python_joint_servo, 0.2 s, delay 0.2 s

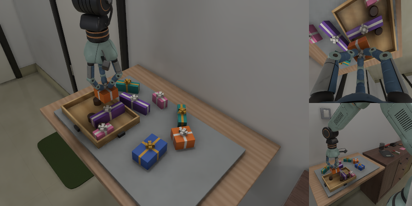R joints -30 30 97 -6 46 -101, 438 261 119, 0 0 -100, -70 71 0, 16, tips 0 -15 146, 15 8 146, -14 8 146. Torso joints 281. Base. Camera 222 -293 528, 46 61 -64, 81 -58 2
arm.servo_j([-0.526, 0.529, 1.694, -0.096, 0.805, -1.757])
arm.gripper.move(0.016)
arm.move_thumb(0.000, -0.015, 0.146)
arm.move_index(0.015, 0.008, 0.146)
arm.move_middle(-0.014, 0.008, 0.146)
torso.move(0.281)
base.move(0.000, 0.000, 0.000)

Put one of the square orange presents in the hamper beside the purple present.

arm.servo_j([-0.524, 0.543, 1.697, -0.094, 0.788, -1.761])
arm.gripper.move(0.001)
arm.move_thumb(0.000, 0.000, 0.138)
arm.move_index(-0.006, -0.003, 0.133)
arm.move_middle(0.007, -0.004, 0.133)
